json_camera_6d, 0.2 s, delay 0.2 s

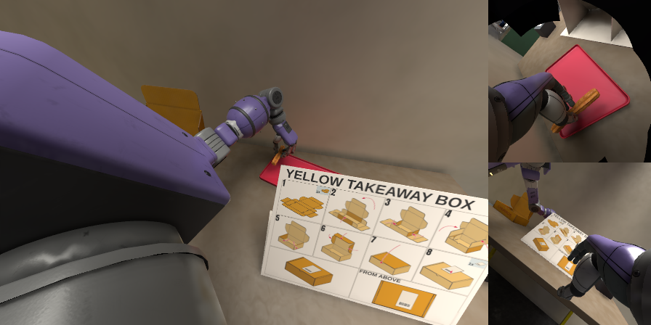R 279 443 108, -1 14 99, -2 -99 14, 62, tips 15 8 124, 21 85 125, 4 86 125, -12 86 122. L 150 -39 675, -10 62 78, -84 -47 27, 14, tips 15 -31 125, 21 -60 126, 4 -59 126, -12 -53 122. Base. Head 59 44. Camera 1292, 0 -72 -69
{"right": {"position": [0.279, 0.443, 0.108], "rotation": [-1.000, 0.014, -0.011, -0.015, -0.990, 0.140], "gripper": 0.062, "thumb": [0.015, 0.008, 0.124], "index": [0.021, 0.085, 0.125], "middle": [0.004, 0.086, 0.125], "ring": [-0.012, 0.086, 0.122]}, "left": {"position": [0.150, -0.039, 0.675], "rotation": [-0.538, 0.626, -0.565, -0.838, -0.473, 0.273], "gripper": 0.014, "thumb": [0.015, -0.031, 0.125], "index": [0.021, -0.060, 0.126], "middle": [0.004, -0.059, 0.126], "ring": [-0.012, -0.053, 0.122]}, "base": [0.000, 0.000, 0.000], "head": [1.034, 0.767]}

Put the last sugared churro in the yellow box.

{"right": {"position": [0.278, 0.443, 0.108], "rotation": [-1.000, 0.014, -0.011, -0.015, -0.990, 0.139], "gripper": 0.062, "thumb": [0.015, 0.009, 0.124], "index": [0.021, 0.085, 0.126], "middle": [0.004, 0.086, 0.126], "ring": [-0.012, 0.086, 0.122]}, "left": {"position": [0.127, -0.044, 0.650], "rotation": [-0.491, 0.644, -0.586, -0.868, -0.421, 0.264], "gripper": 0.000, "thumb": [0.015, -0.036, 0.124], "index": [0.021, -0.057, 0.125], "middle": [0.004, -0.058, 0.125], "ring": [-0.012, -0.053, 0.122]}, "base": [0.000, 0.000, 0.000], "head": [1.032, 0.767]}
